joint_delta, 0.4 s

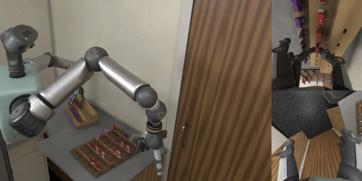R joints 128 -11 112 97 72 35 95, 501 -451 1297, 0 0 -100, 0 100 0, 126, tips 0 -75 145, 23 74 147, 0 74 147, -23 74 147. L joints 76 66 -113 48 -63 30 -97, 434 642 962, -3 -21 -98, 99 11 -5, 5, tips 0 13 145, 23 -78 145, 0 -10 146, -23 -78 145. Torso joints 930. Base. Camera 101 -1130 2006, 38 81 -45, 92 -40 5

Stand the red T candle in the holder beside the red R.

L497499500498503501501495t500497499i500500500m500504499r500500500 B500500500
